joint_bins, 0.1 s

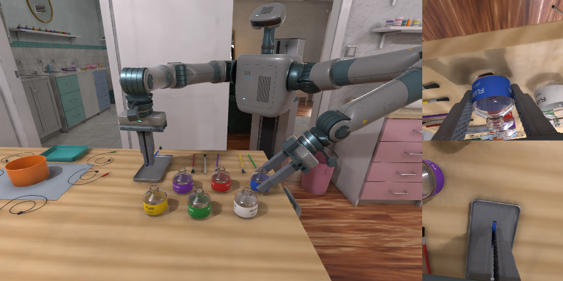R joints 91 -4 -85 33 -93 99 2, 764 -15 837, -9 -7 -99, 58 -81 0, 5. L joints -53 115 28 120 99 -14 -11, 585 293 805, 45 -55 -71, 77 64 -1, 59. Torso joints 555. Camera 1106 540 1168, -70 -60 -38, -65 76 1

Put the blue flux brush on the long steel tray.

127 127 127 126 127 126 127 9 128 128 128 128 128 128 128 107 128
